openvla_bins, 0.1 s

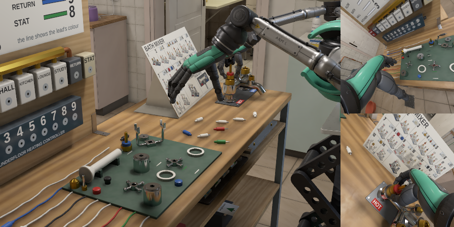R 244 -155 1860, 1 93 36, -98 -6 20, 27, tips 15 26 124, 24 68 125, 6 69 126, -10 42 57, -22 42 51. L 66 -42 1140, 0 93 37, 100 1 -1, 96, tips 15 12 123, 21 -106 124, 4 -106 125, -13 -107 122, -28 -104 102. Base. Camera 648, 0 -93 -36

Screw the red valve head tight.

128 128 128 127 162 142 32 128 128 128 128 128 128 128 128 128 128 128 128 128 128 128 128 128 128 128 128 128 255 128 128 128 128 128 128 128 128 128 128 128 128 128 128 128 128 128 128
